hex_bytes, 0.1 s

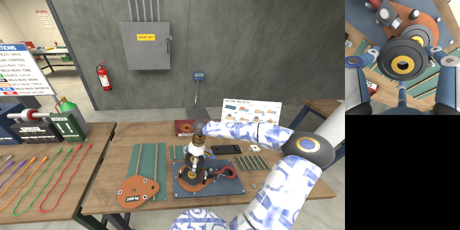R 126 635 421, 0 100 1, -96 0 -30, 101, tips 0 -58 147, 51 29 147, -52 29 147. Base. Camera 743, 0 60 80, 100 0 0

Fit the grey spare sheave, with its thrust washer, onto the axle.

88B85880E80080080063F800800800800800800800800800800800800
